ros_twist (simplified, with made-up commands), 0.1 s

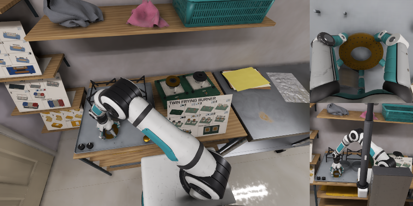R 453 443 22, 0 0 -100, 78 62 0, 105, tips 0 -62 146, 57 -19 146, 34 47 146, -36 50 146, -56 -18 146. Base. Camera 16 181 895, 59 -8 -81, -14 -99 0

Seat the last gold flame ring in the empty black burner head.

twist: {linear: {x: 0.013, y: -0.018, z: 0.135}, angular: {x: 0.00, y: 0.00, z: 0.00}}
gripper: {position: 0.090}
thumb: {thumb_x: 0.000, thumb_y: 0.000, thumb_z: 0.000}
index: {index_x: 0.000, index_y: 0.000, index_z: 0.000}
middle: {middle_x: 0.000, middle_y: 0.000, middle_z: 0.000}
ring: {ring_x: 0.000, ring_y: 0.000, ring_z: 0.000}
little: {little_x: 0.000, little_y: 0.000, little_z: 0.000}
cmd_vel: {linear: {x: 0.000, y: 0.000}, angular: {z: 0.00}}
